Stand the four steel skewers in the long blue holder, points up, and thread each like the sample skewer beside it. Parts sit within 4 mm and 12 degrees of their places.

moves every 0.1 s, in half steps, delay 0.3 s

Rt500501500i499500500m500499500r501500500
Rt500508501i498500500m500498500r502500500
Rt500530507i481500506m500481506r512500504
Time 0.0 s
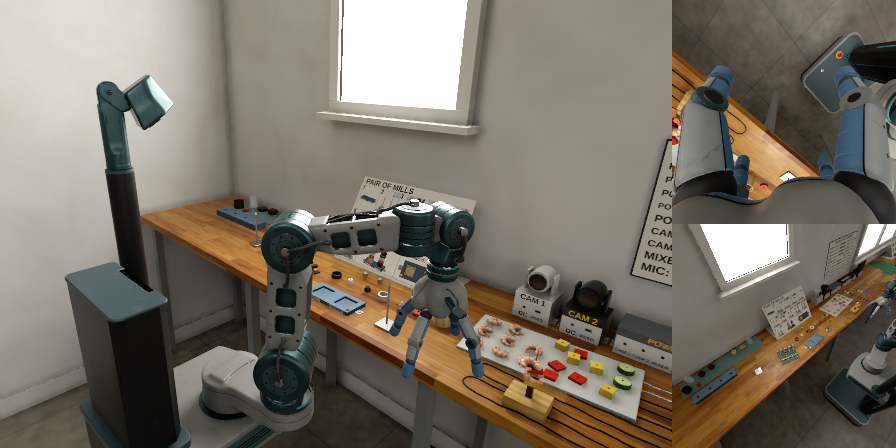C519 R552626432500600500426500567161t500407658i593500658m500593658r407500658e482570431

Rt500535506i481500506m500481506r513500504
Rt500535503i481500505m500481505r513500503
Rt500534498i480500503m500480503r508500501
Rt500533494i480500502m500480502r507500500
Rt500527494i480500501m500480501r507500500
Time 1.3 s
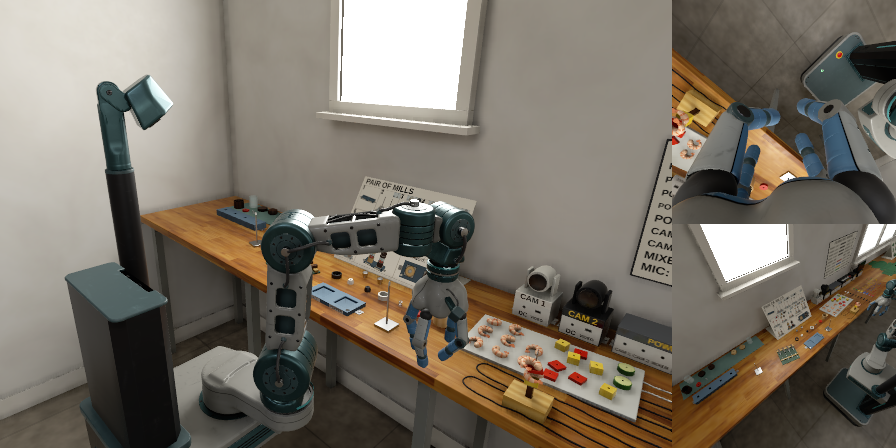C519 R552626432500600500426500567031t500480658i529500662m500530662r436500661e482570431

R500474500i483500491r506500498e500474500
R500458500i484500490r506500498e500460500
R500446500i485500490r505500499e499454504
R500440500i485500489r503500499e496454505
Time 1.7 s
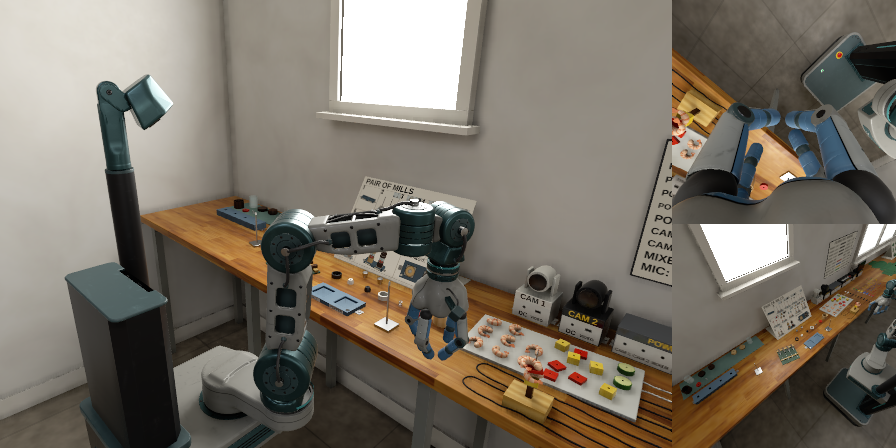C519 R552625432500600500426500567023t500480658i511500654m500521658r443500659e482568431

R499444502i486500488e497454503
R499448502i487500487e500454500
R500452500i488500487e503454499
R500458500i491500489e505454497
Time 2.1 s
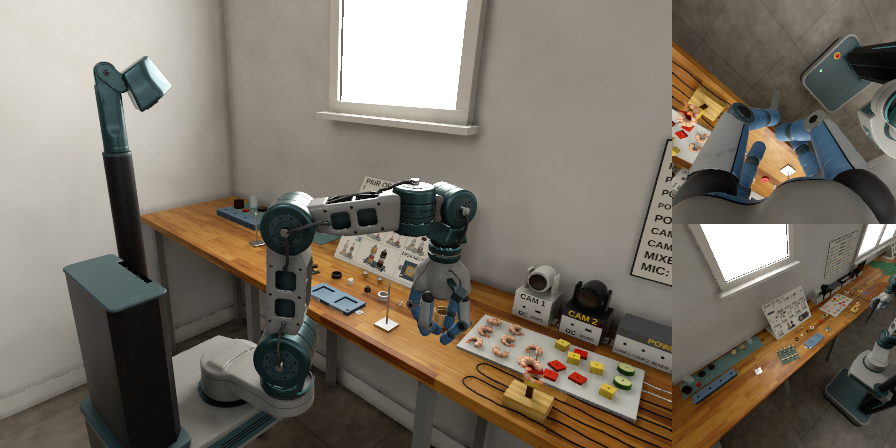C519 R552614432500600499426501567022t500480658i493500642m500521658r448500658e482558432

R500470500i494500491e506460495
Ri497500493
Ri498500494
Ri498500494
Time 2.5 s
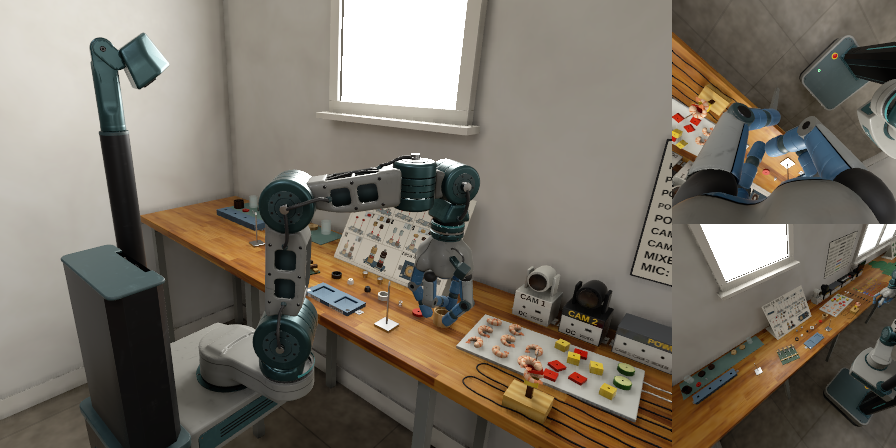C519 R552605432500600500426500567022t500480658i479500628m500521658r448500658e482548431

Ri499500494
Ri499500494
Ri499500494
Ri500500494 B501500502
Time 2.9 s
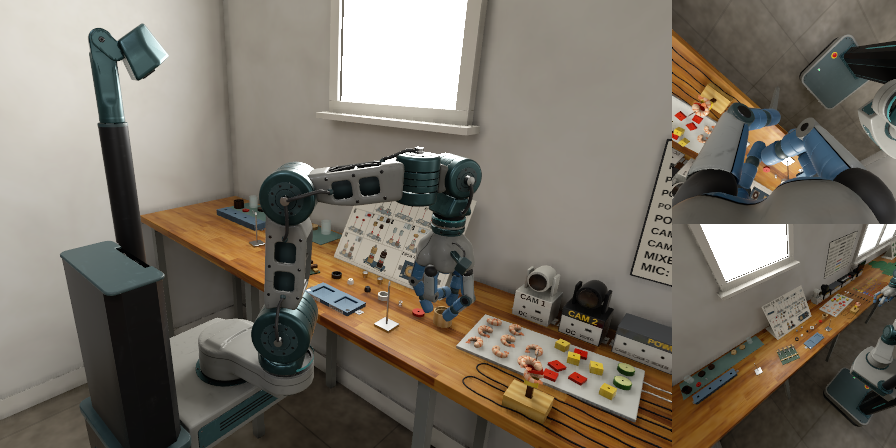C519 R552604432500600500426500567022t500480658i476500620m500521658r448500658e482548431

Ri500500494 B502500507
Ri500500494 B504500514
Ri500500494 B506500522
Ri500500494 B507500529
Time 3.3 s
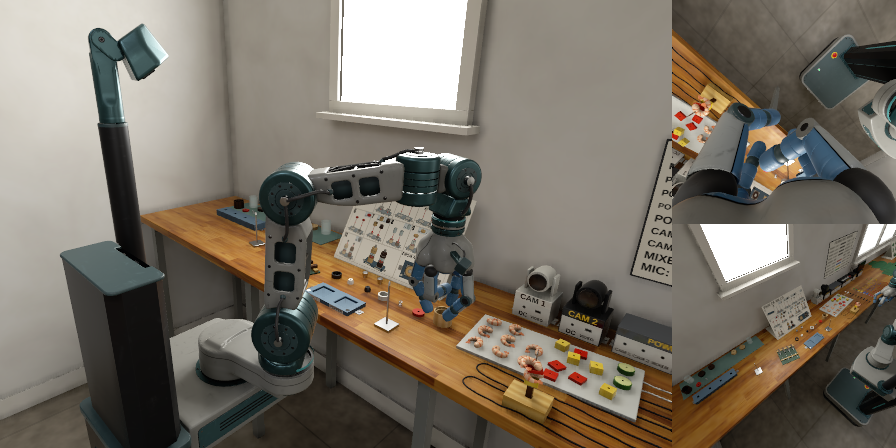C519 R552604433500600500425500566022t500480658i476500612m500521658r448500658e482548432

R499500502i500500494 B509500536
Ri500500494 B511500542
Ri501500494 B513501548
R501500503i501500495 B515501553
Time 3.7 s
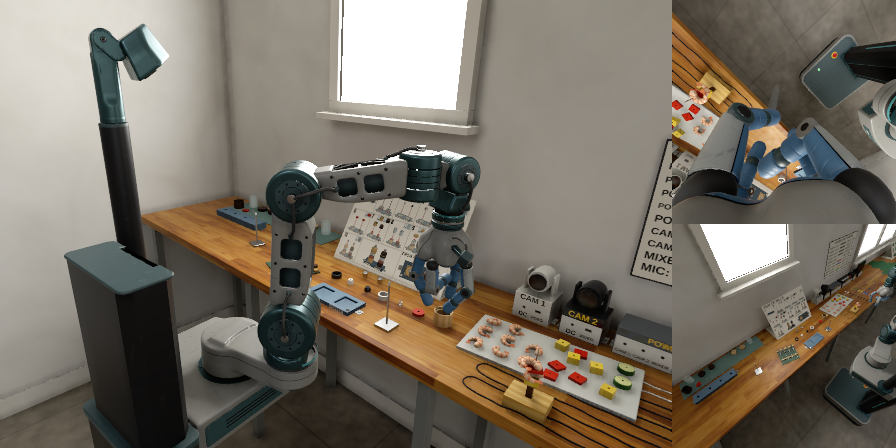C519 R554604443500600500421500561022t500480658i476500606m500521658r448500658e485548438

B516501558
B517501563
B519501568
R499498502 B520501572
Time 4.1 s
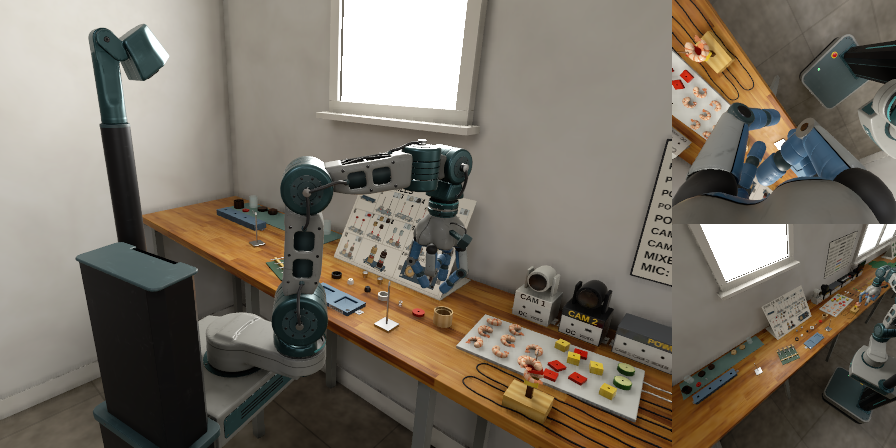C519 R557604466500600500413500549022t500480658i476500599m500521658r448500658e489548451

B521501575
B522502579
B522502581
B522502583
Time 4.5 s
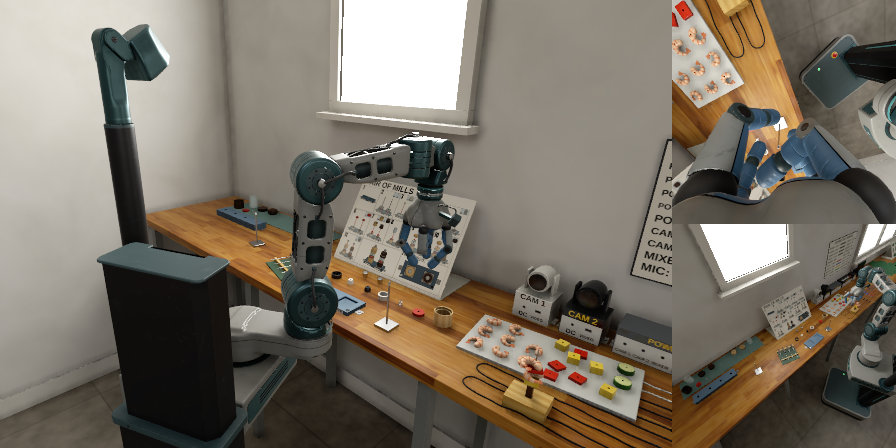C519 R554604498500600500404500530022t500480658i477500598m500521658r448500658e492548470

B523502583
B524502584
B524502584
B523502583
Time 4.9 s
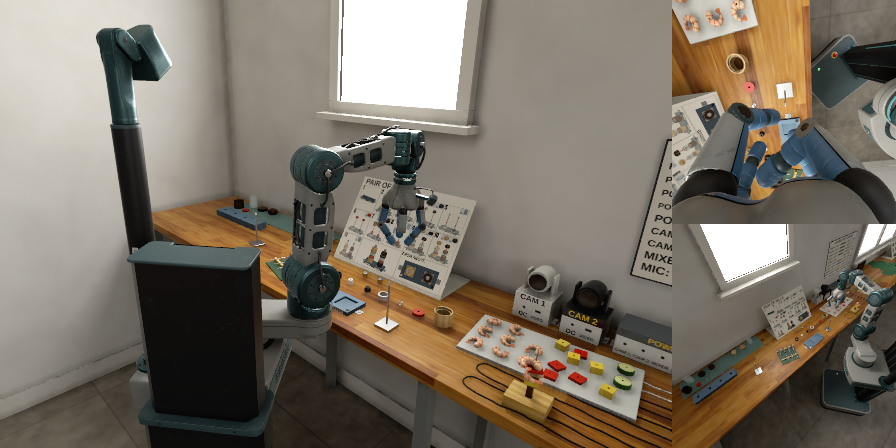C519 R543604534500600500400500505022t500480658i477500598m500521658r448500658e489548492

B522502582
B522502580
R498500499 B522502578
B521502575
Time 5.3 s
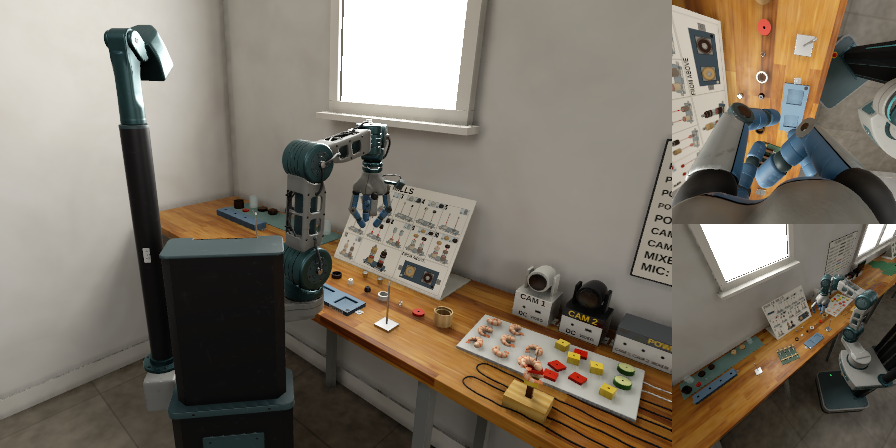C519 R519604570500600500403500477022t500480658i477500598m500521658r448500658e481548512

B520502571
B518502567
B517502562
B516501558
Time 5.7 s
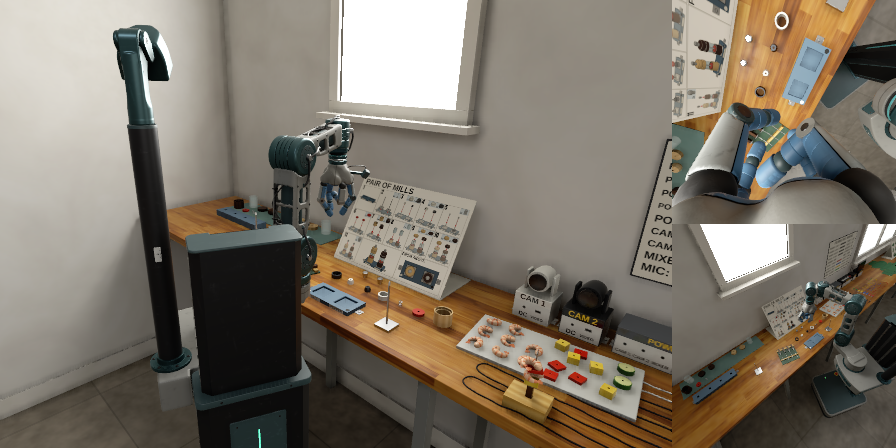C519 R496604592500600500410500457022t500480658i477500598m500521658r448500658e469548529

B515501552
R502500501 B513501548
R503500499 B511501542
B510501536
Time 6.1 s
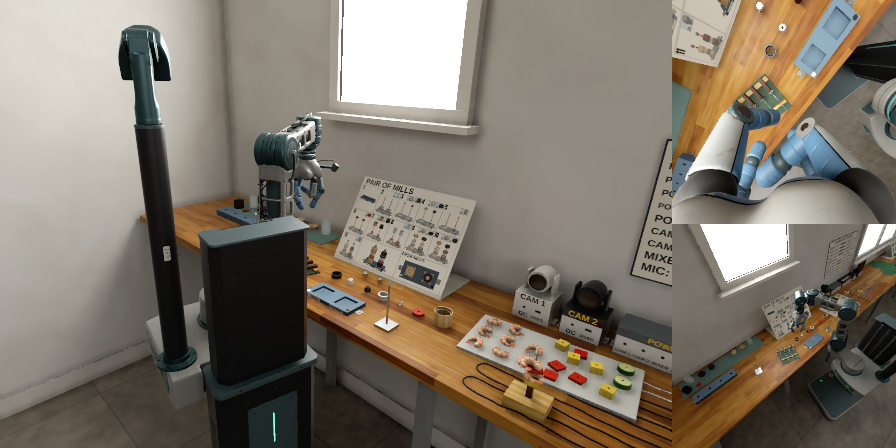C519 R470604608500600500420500440022t500480658i477500598m500521658r448500658e458548539

B508501529
B506501522
B504501515
R503500499 B502501508
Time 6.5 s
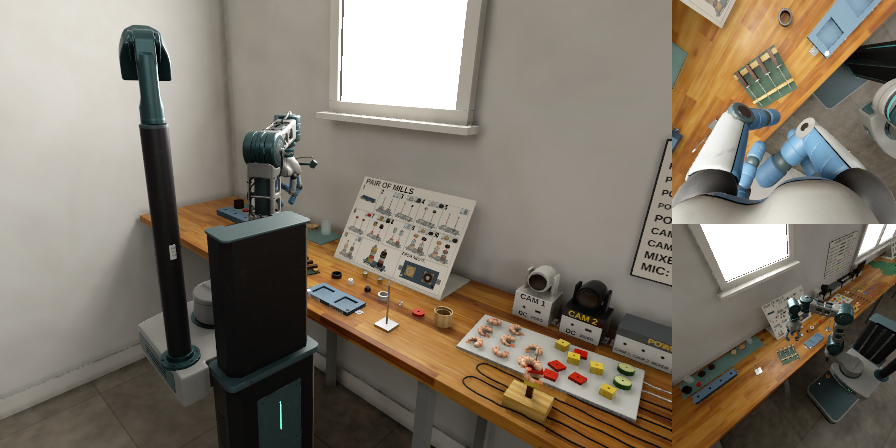C519 R454604614500600500428500431022t500480658i477500598m500521658r448500658e450548545

B502501503
B506501501
B514501500
B522501498
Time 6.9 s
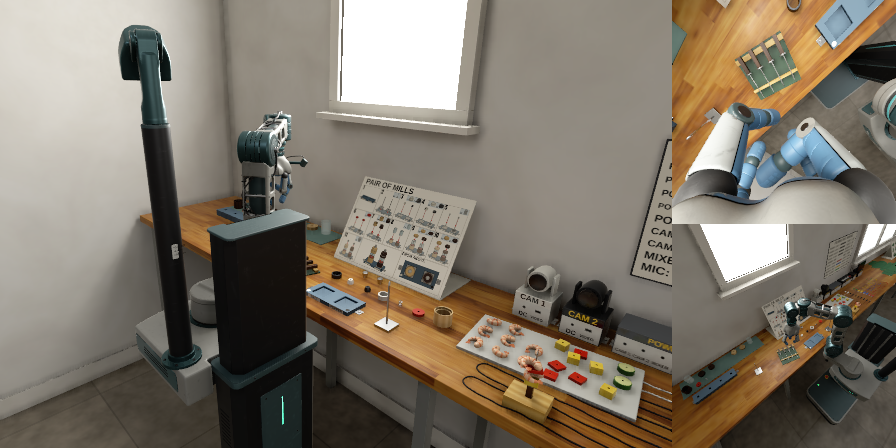C519 R450604616500600500429500429022t500480658i477500598m500521658r448500658e448548546

B529501495
B536500493
B542500492
B548500493
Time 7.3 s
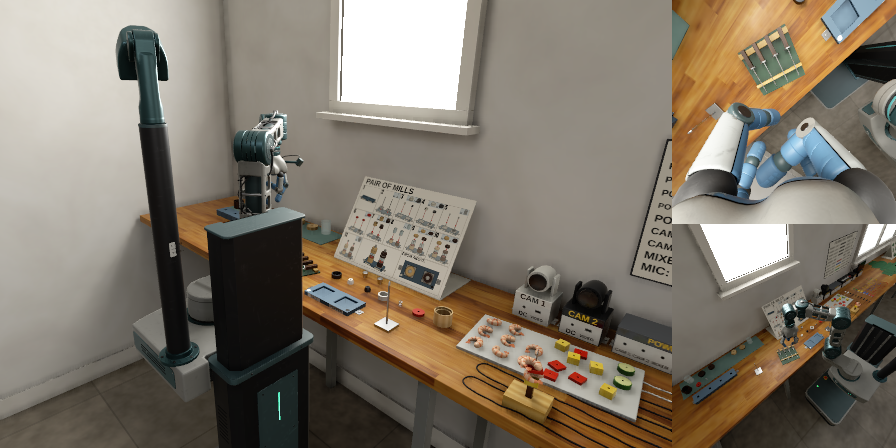C519 R442604622500600500430500428022t500480658i477500598m500521658r448500658e441548552

B554500494
B559499494
B563499494
B566499495
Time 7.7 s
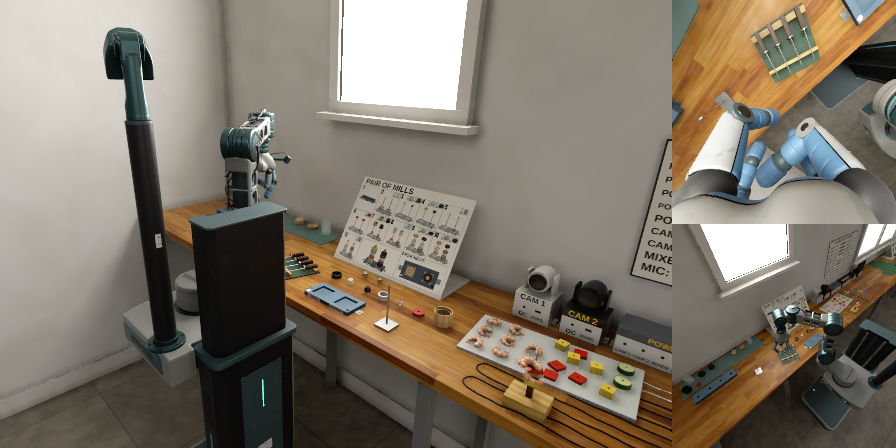C519 R430604634500600500430500428022t500480658i477500598m500521658r448500658e426548567

B569499496
B571499496
B572499497
B572499498
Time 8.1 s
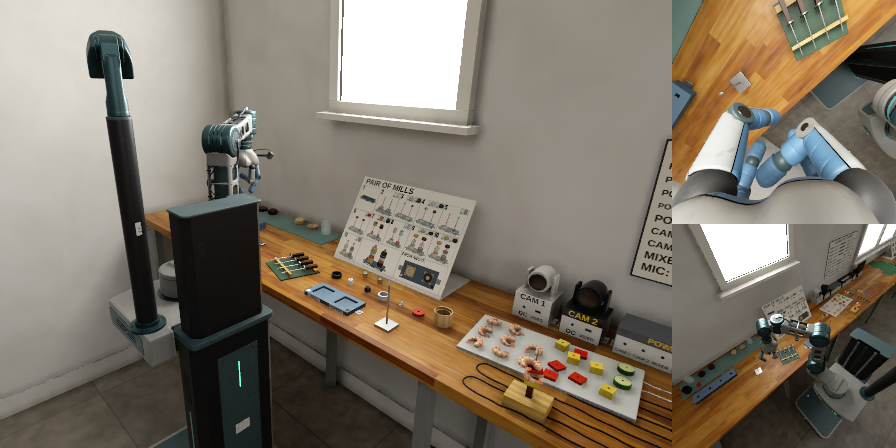C519 R411604654500600500430500429022t500480658i477500598m500521658r448500658e406548587

B571499499
B569499499
B567499500
B564499500
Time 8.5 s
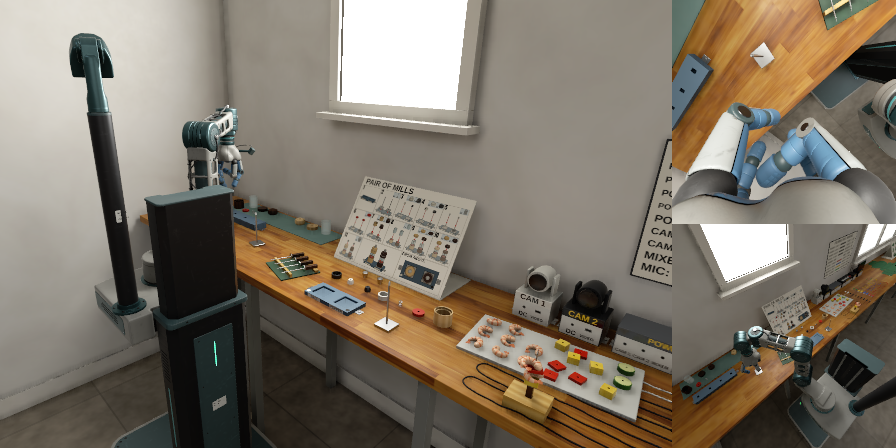C519 R390604676500600500429500429022t500480658i477500598m500521658r448500658e384548609

B560499501
B555499502
B550499502
B545499502
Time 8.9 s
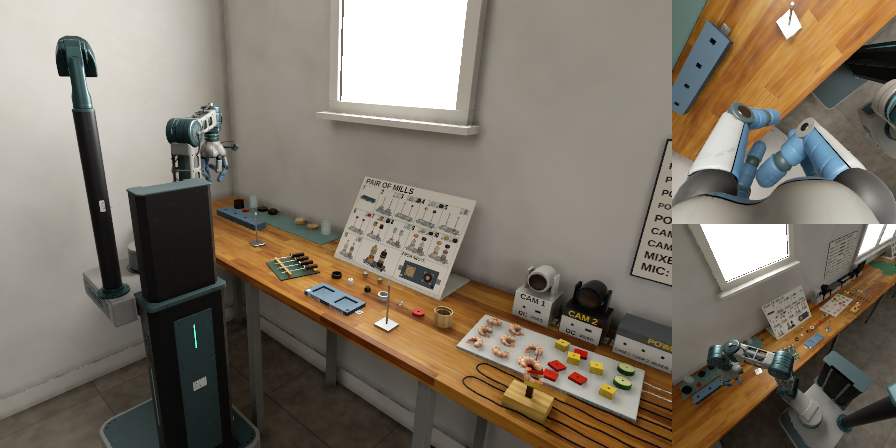C519 R370604696500600500429500430022t500480658i477500598m500521658r448500658e365548629

B538499502
B531499502
B524499502
B517499502
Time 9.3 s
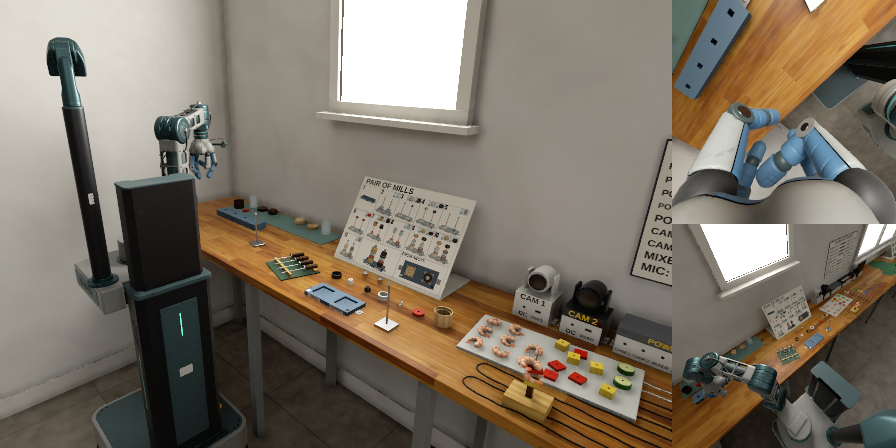C519 R355604711500600500429500430022t500480658i477500598m500521658r448500658e351548643

B510499502
hold
hold
hold
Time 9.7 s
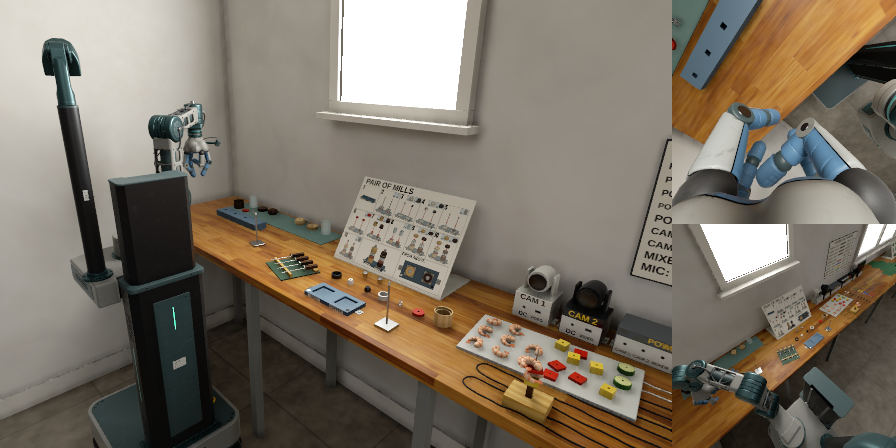C519 R348604718500600500429500430022t500480658i477500598m500521658r448500658e345548648

hold
hold
Rr511500501 B500500500
Rr507500503
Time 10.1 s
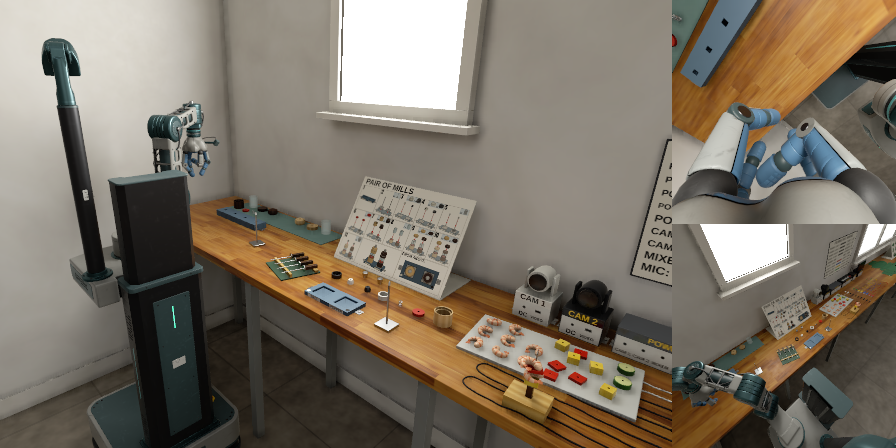C519 R348604718500600500429500429022t500480658i477500598m500521658r448500658e345548649

Rr518500497
Rr518500496
Rr518500495
Rr517500494
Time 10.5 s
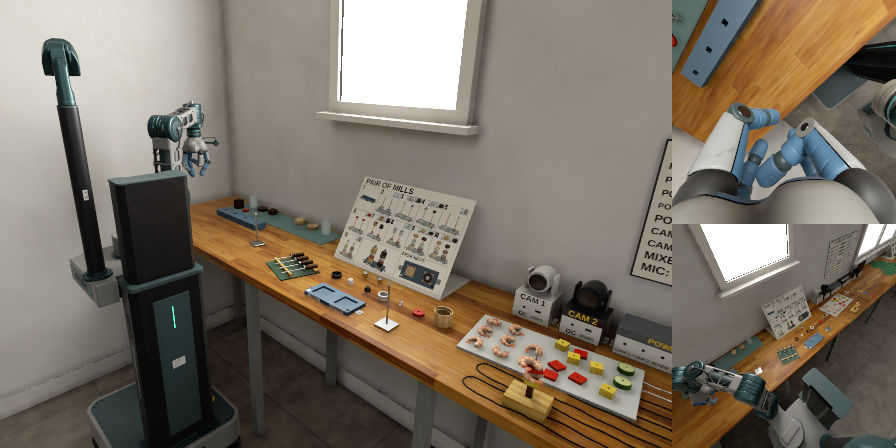C519 R348604718500600500429500429022t500480658i477500598m500521658r455500659e345548648

Rr517500493
Rr516500492
Rr516500491
Rr514500492
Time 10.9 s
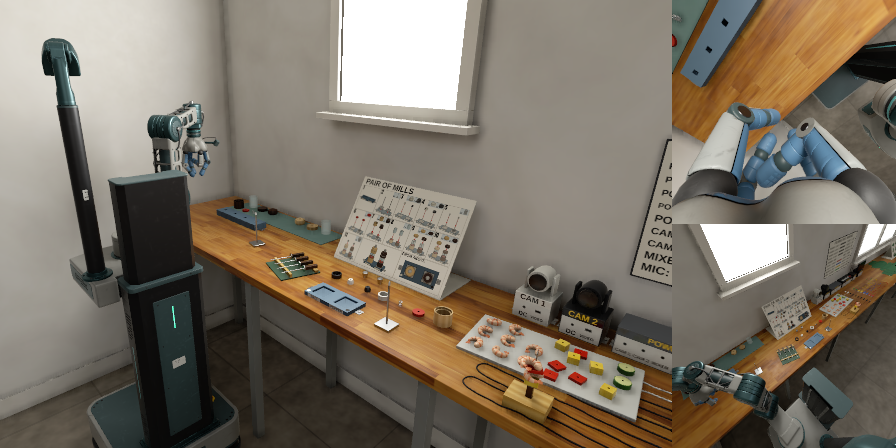C519 R348604718500600500429500429022t500480658i477500598m500521658r479500652e345548648

Rr512500493
Rr511500494
Rr511500494
R501500496500504500500r510500493
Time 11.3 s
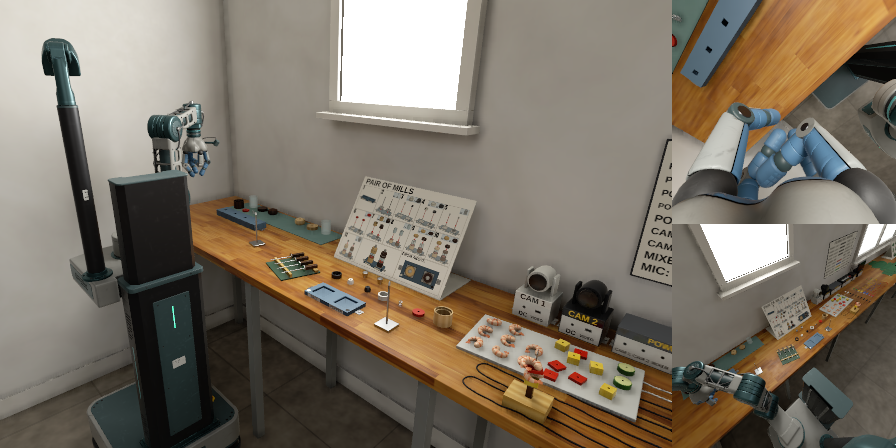C519 R348604718500600500429500429022t500480658i477500598m500521658r497500642e345548648

R504500489498512499500r510500493
R509498478498522499500r510500493e521500488
R512500468499532497500r508500494e536500484
R519502458497542497500r505500496e533502475
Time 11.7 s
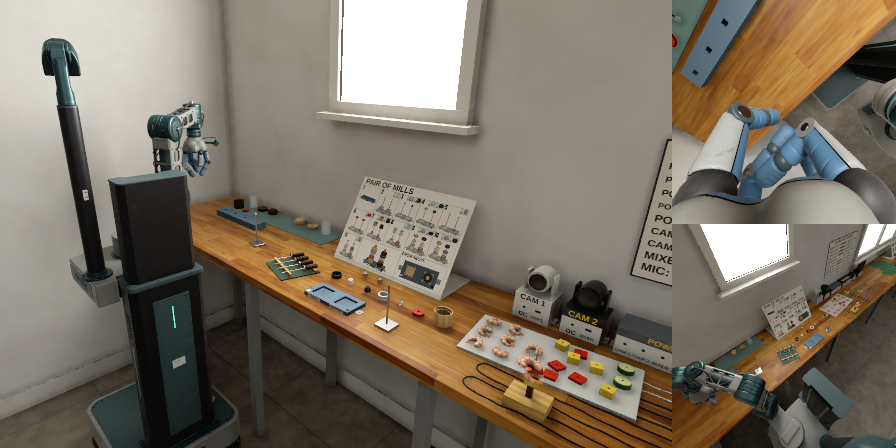C519 R348604718500600500428500431022t500480658i477500598m500521658r508500636e345548648

R524508451494552498500e516500463
R525508447494560498500
R532510445494564498500
R536512446494566500500e484502451
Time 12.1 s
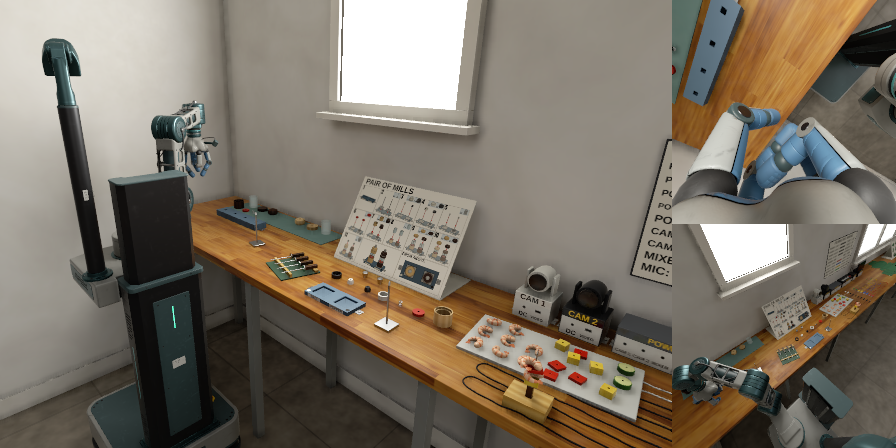C519 R352604709502600497410500456022t500480658i477500598m500521658r514500632e351548642

R537512449492566500500e474504456
R536512451492566500500e470506470
R540510454492566500500
R542510459493566502500
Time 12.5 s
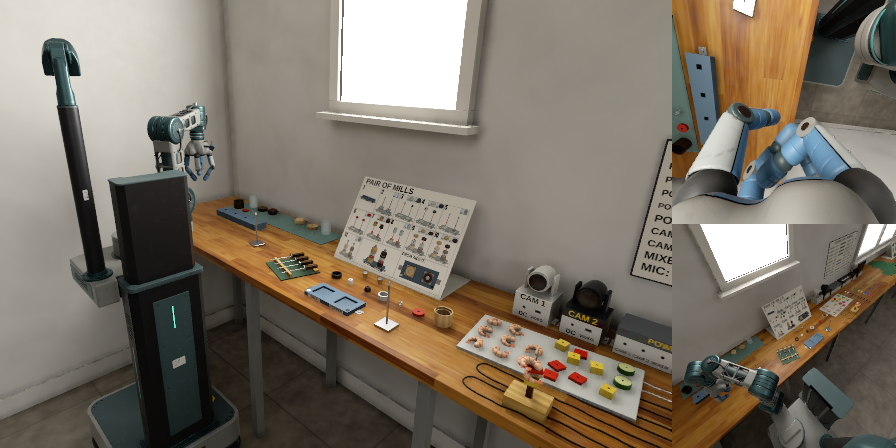C519 R358606699500600493400499496022t500480658i477500598m500521658r514500632e348548632

R543512463493566502500
R539516470493560502500
R540520479496552501500
R539522483496544501500e469494557
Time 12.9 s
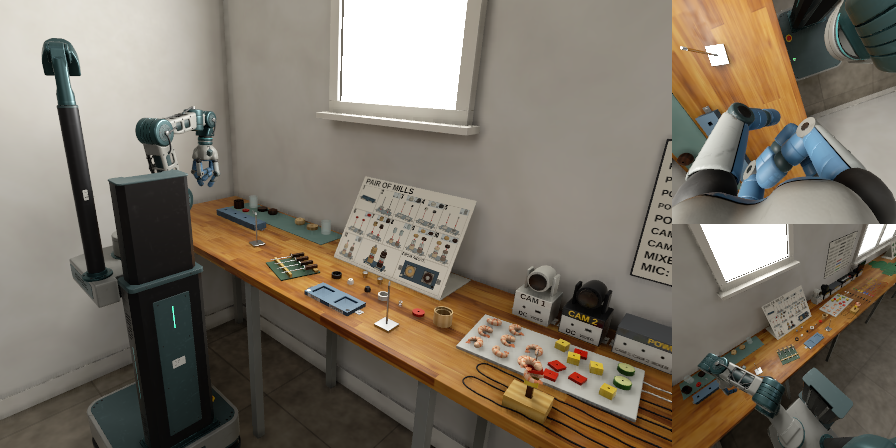C519 R368609688493599490412499548022t500480658i477500598m500520658r514500632e336550633

R531522487496542501500e476494564
R533526487496542501500e488494559
R540528485497542503500e501496549
R541526483497544503500
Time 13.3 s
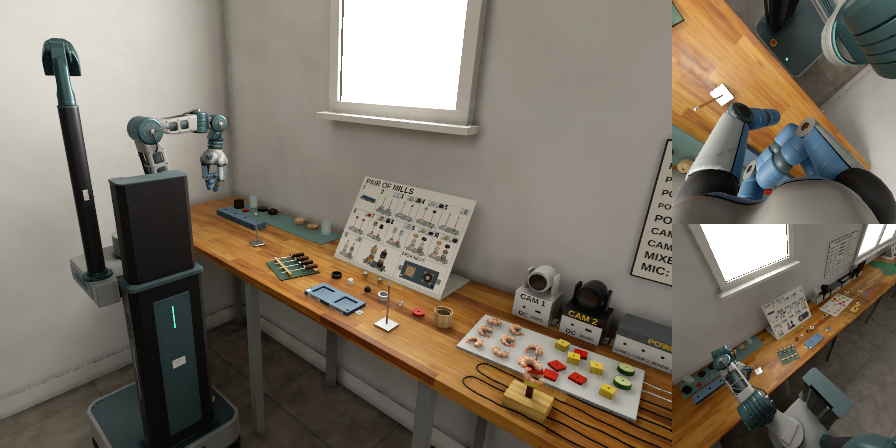C519 R375612684488599490431499573022t500480658i477500598m500520658r514500632e328548645

R548526480497554503500
R556528476499562504500
R559530472498566506500
R560530470500568506500
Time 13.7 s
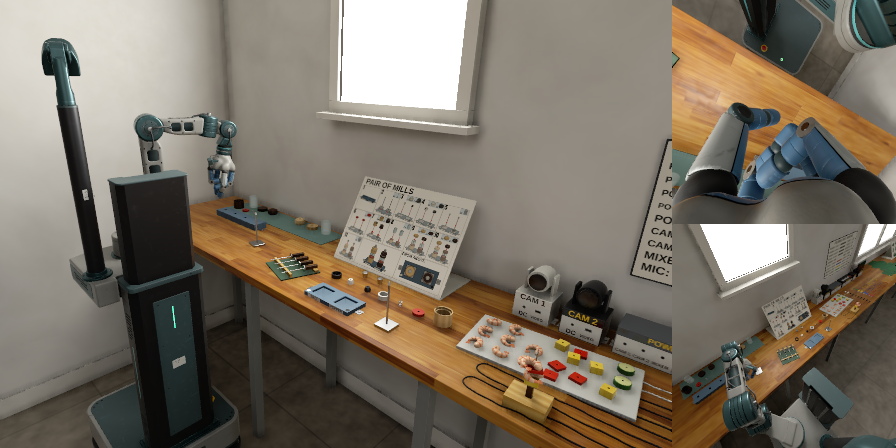C519 R383617680483598492458500591022t500480658i477500598m500520658r514500632e331548655

R560530470500568506500
R559530472503568505500
R557532472503566505500
R558532470503566505500
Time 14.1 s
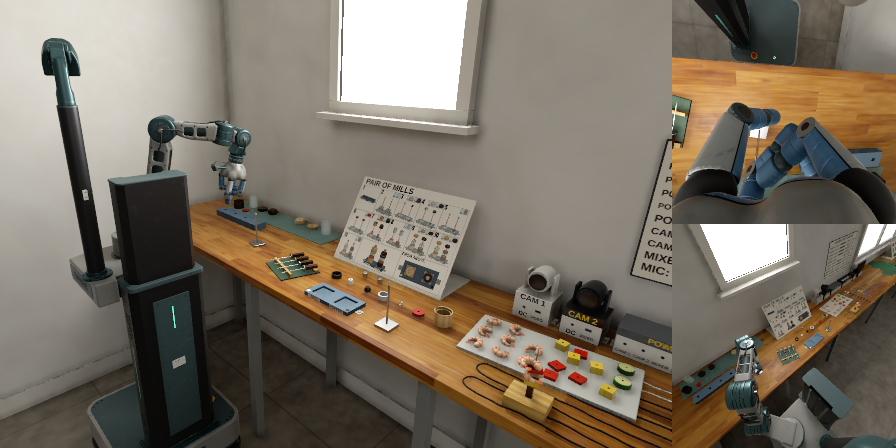C519 R395623675476597501504500600022t500480658i477500598m500520658r514500632e347550654

R557530472505566506500
R557530472505566506500
R557530472505566506500
R557530472505568504500
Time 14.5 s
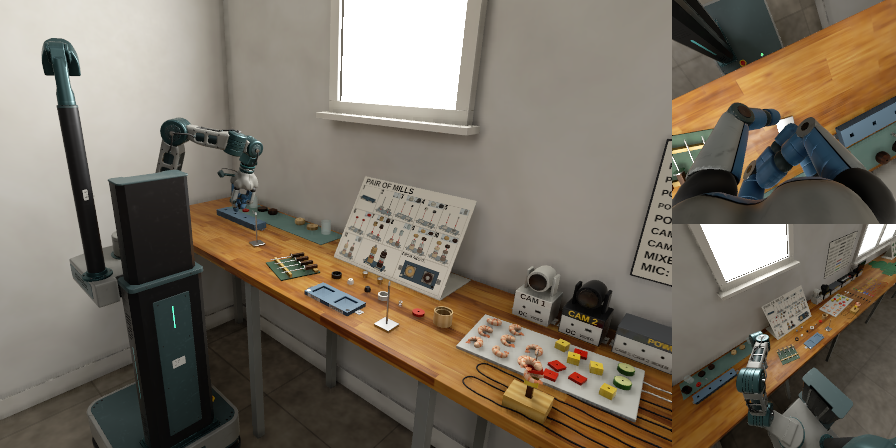C519 R409631669476596515555500584022t500480658i477500598m500520658r514500632e359552648

R557530472506568502500
R557530472506566502500
R555530473506566502500
R555530473506566500500
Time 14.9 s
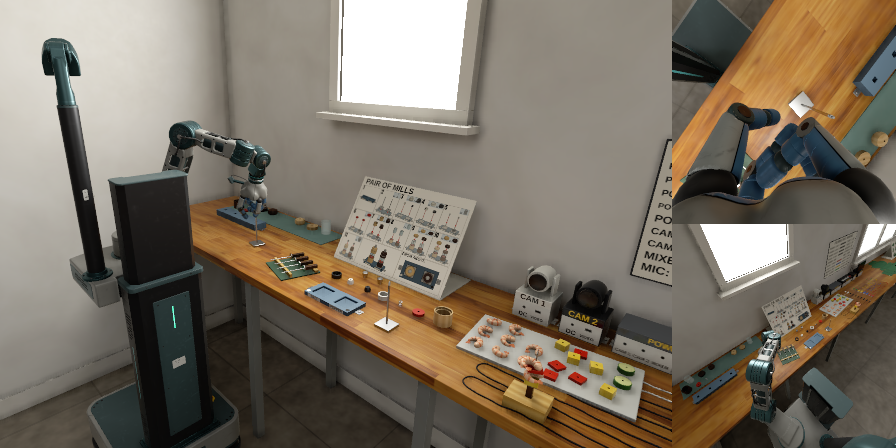C519 R421637664484594529588500548022t500480658i477500598m500520658r514500632e367553643

R555530473507566498500
R556530474505566497500
R556530474505566497500
R554528475505566497500
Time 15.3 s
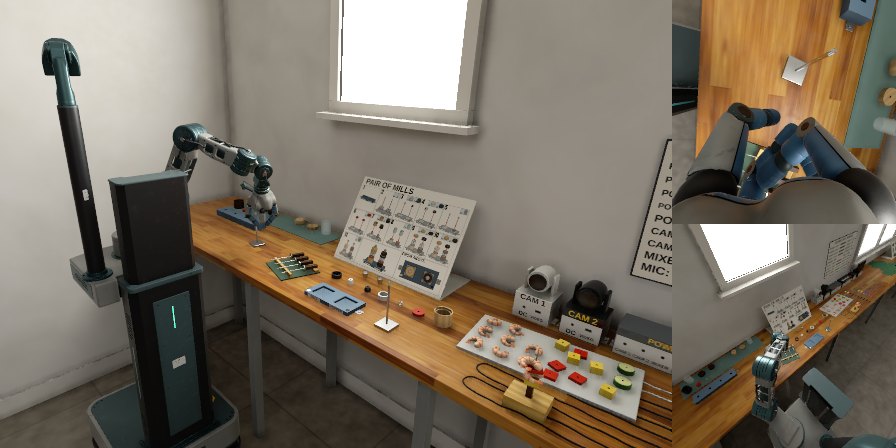C519 R433643658498593537600501503022t500480658i477500598m500520658r514500632e372555638

R550528476506562495500
R548526480506560495500
R546524481504554495500
R541522483501550496500
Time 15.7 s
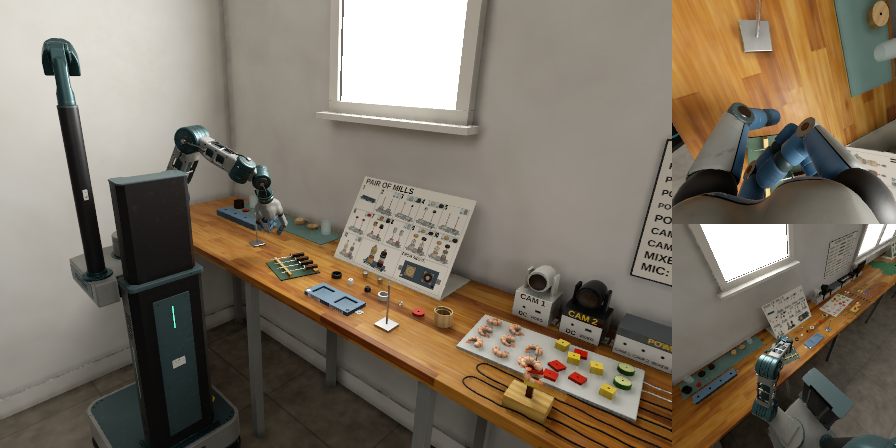C519 R444649653515591538593501462022t500480658i477500598m500520658r514500632e374556636

R536520484501546496500
R531516487501540496500
R526516489501534496500
R523512493501528496500
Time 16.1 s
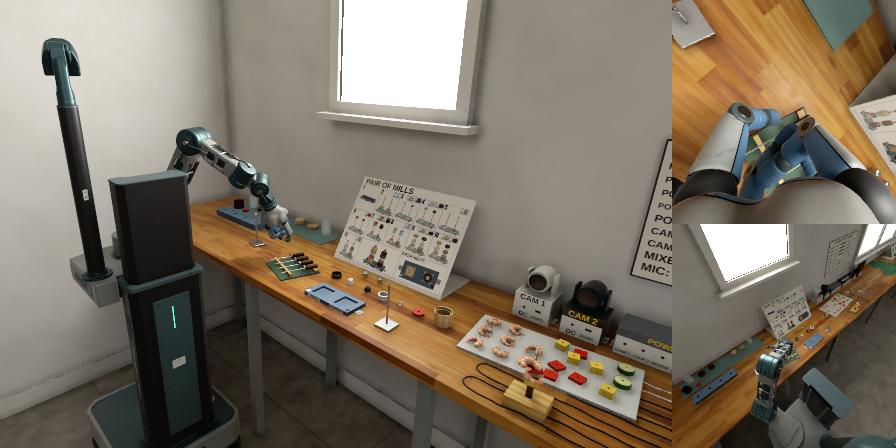C519 R454654649532590531569501427022t500480658i477500598m500520658r514500632e375558637

R519510493501522496500
R514506494499516497500
R507504498499508497500
hold
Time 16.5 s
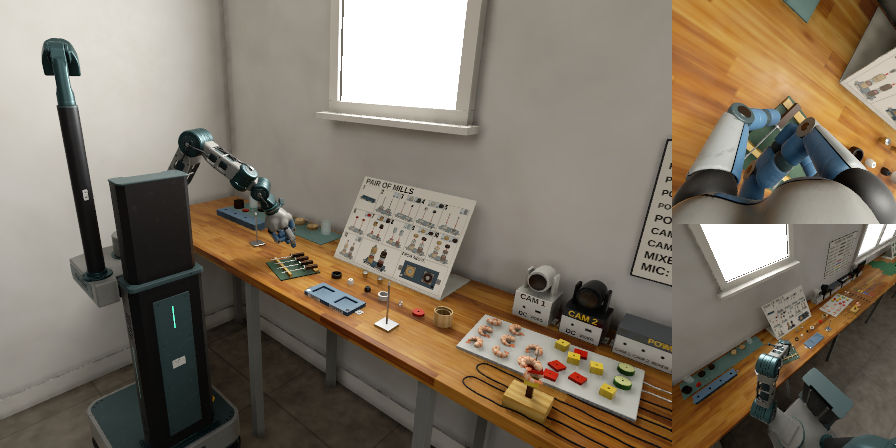C519 R459657646539589525553501415022t500480658i477500598m500520658r514500632e376559638

hold
R498498499500500500500
hold
R500500500500502500500
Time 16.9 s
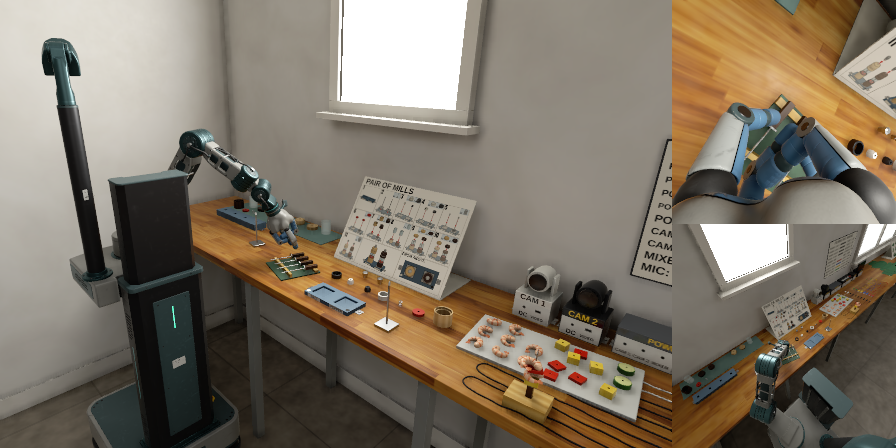C519 R461658646541588523549500413022t500480658i477500598m500520658r514500632e376559639

R504502499500504500500
R504502499500504500500
R503502499
hold
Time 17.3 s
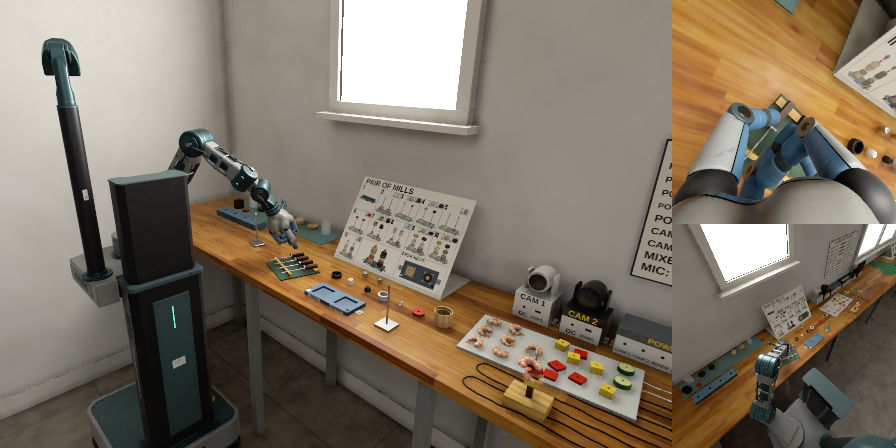C519 R461658646541588522547500412022t500480658i477500598m500520658r514500632e376559639

hold
hold
R500516500
R502534501
R502544501
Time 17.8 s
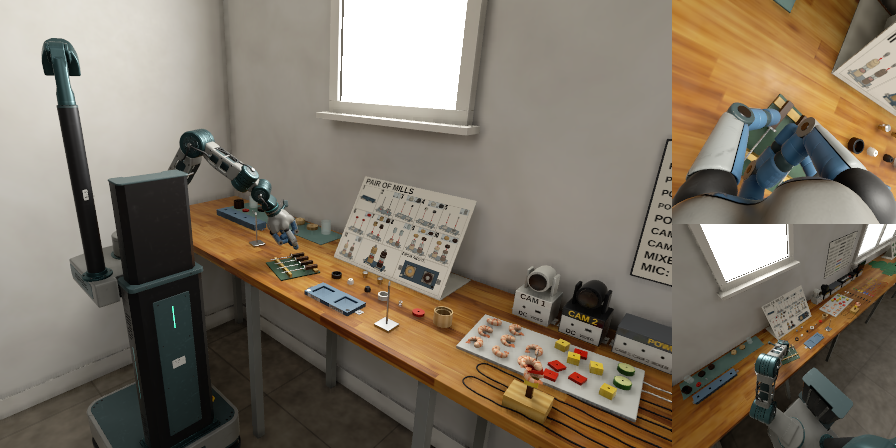C519 R461658646542588522546500411022t500480658i477500598m500520658r514500632e376559639

R502540501
R500530500
R502520501
R500510500
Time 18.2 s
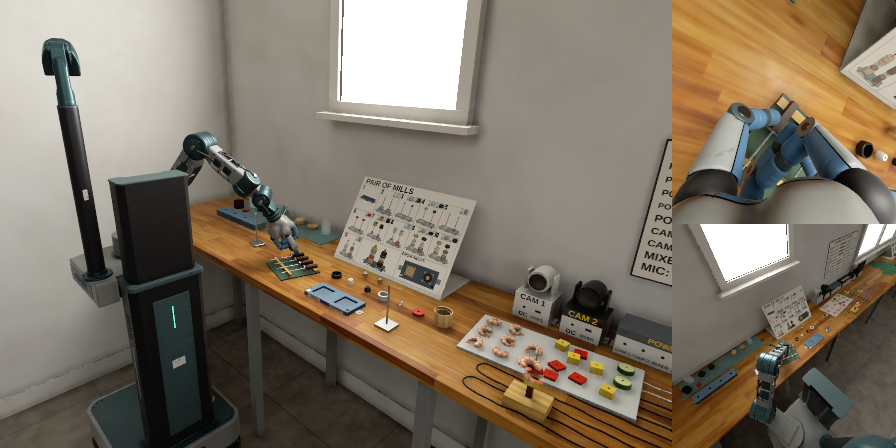C519 R462666646541588522547500411022t500480658i477500598m500520658r514500632e380562638

hold
hold
R500500500
hold
